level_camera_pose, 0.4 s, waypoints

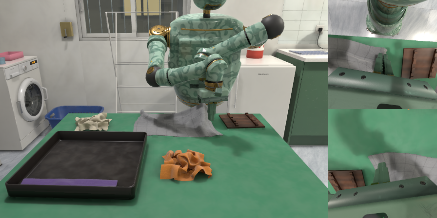R 190 396 946, -1 100 1, -97 -1 -26, 0. L 178 389 1141, 3 98 20, 98 1 -18, 3. Base. Camera 479, 0 36 93, 100 1 0
R547599487499600501403499474000 L545597535503598520598501482003 B500500500

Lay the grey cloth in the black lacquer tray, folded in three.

R551603488499600501405500468024 L545597535503598520598501482002
